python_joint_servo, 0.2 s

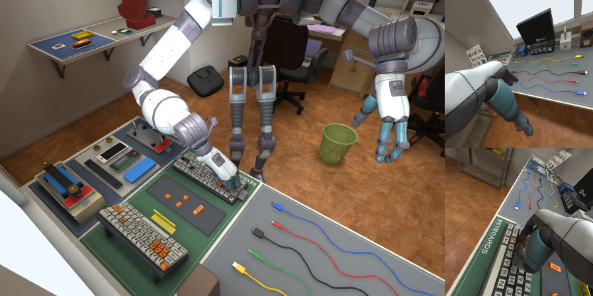R joints 48 49 -37 104 66 -66 -8, 653 -228 33, -13 4 -99, 73 68 -6, 7, tips 24 38 134, 26 77 135, 9 55 90. L joints 85 45 -57 113 48 -90 55, 730 162 290, 0 0 -100, -100 0 0, 119, tips 21 14 152, 30 -130 154, 6 -130 154. Torso joints 509. Base. Camera 1177 -274 722, -71 5 -70, 8 100 -1
right.servo_j([0.832, 0.849, -0.637, 1.813, 1.158, -1.146, -0.137])
right.gripper.move(0.007)
right.move_thumb(0.024, 0.038, 0.134)
right.move_index(0.026, 0.077, 0.135)
right.move_middle(0.009, 0.055, 0.090)
left.servo_j([1.481, 0.793, -1.001, 1.972, 0.839, -1.567, 0.965])
left.gripper.move(0.119)
left.move_thumb(0.021, 0.014, 0.152)
left.move_index(0.030, -0.130, 0.154)
left.move_middle(0.006, -0.130, 0.154)
torso.move(0.509)
base.move(0.000, 0.000, 0.000)

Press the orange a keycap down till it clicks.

right.servo_j([0.829, 0.847, -0.639, 1.816, 1.137, -1.147, -0.104])
right.move_thumb(0.024, 0.039, 0.134)
right.move_middle(0.009, 0.055, 0.092)
